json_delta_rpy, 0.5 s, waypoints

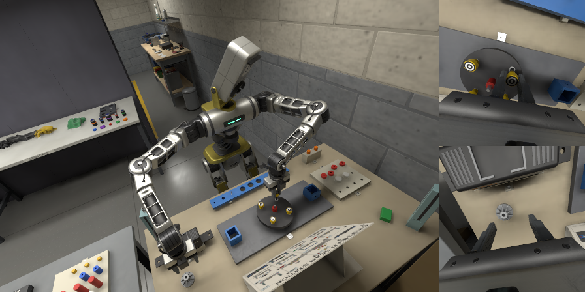R 478 -456 867, -1 0 -100, 1 100 0, 69. L 393 35 869, 0 0 -100, 1 100 0, 23. Base. Camera 886 -369 1685, -75 26 -61, 43 89 -16

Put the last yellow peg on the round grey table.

{"right": {"position": {"x": 4.8, "y": -25.5, "z": -48.7}, "rotation": {"roll": -0.2, "pitch": -0.3, "yaw": 0.0}}, "left": {"position": {"x": 0.6, "y": 0.8, "z": 0.0}, "rotation": {"roll": 0.0, "pitch": 0.0, "yaw": -0.1}, "grip": 0.10}}
